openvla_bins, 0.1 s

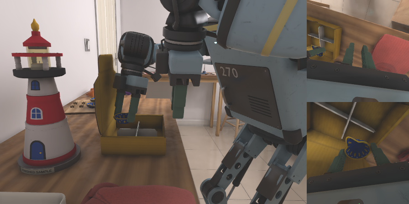R -88 39 609, -19 98 9, 65 19 -74, 63. L 47 12 399, -2 87 49, 0 49 -87, 20. Base. Camera 287, 1 -97 -25

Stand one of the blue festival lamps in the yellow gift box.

128 130 127 128 129 129 134 128 128 128 128 128 128 46 128 128 128
